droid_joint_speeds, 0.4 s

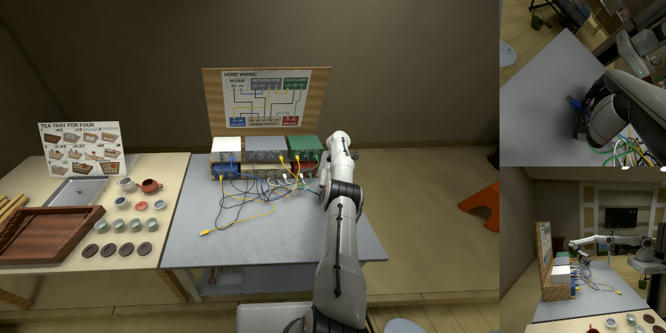R joints 22 80 24 -64 150 99, 640 -245 7, 2 17 -99, -99 11 0, 10, tips 24 44 154, 25 89 157, 9 62 106, -14 57 94, -30 55 85. Torso joints 520. Base. Head -2 42. Camera 26 152 794, 74 -3 -67, -3 -100 0

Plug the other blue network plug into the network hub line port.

[0.00, 0.00, 0.00, 0.00, 0.00, 0.00, 1.00, 0.000, 0.010, 0.000, 0.002, -0.017, 0.000, 0.000, 0.000, 0.000, 0.000, 0.000, 0.000, 0.000, 0.000, 0.000, 0.000, 0.000, 0.000, 0.000, 0.00, 0.00]
